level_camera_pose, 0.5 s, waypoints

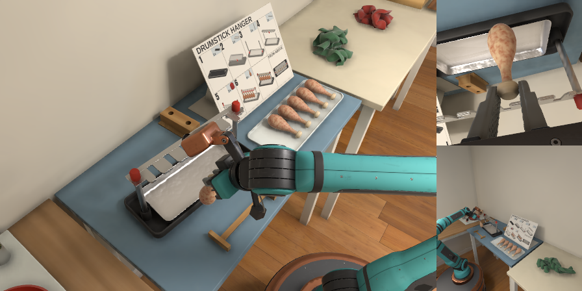R -14 649 506, -50 72 49, -70 1 -72, 24. Camera 838, 0 73 69, 100 0 0
R497662377450572549430501428024

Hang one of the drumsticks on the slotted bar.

R474657370465586536429501429021
